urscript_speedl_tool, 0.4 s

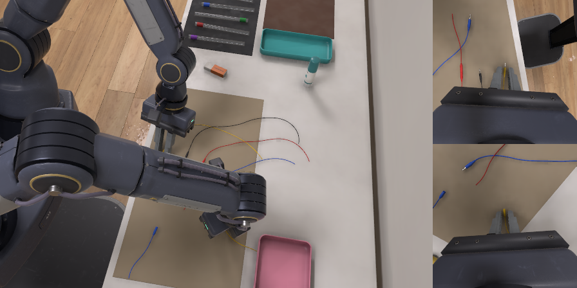R 51 871 368, -12 97 21, 86 0 51, 14. L -86 870 550, -15 94 -31, -90 0 44, 14. Camera 885, 4 84 55, 100 -4 0

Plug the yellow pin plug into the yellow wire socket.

speedl(in_tool([0.000, 0.000, 0.001, 0.00, 0.00, 0.00]), a=5) # right
rq_move(255) # right
speedl(in_tool([-0.001, -0.002, 0.000, 0.00, 0.00, 0.00]), a=5) # left
rq_move(255) # left
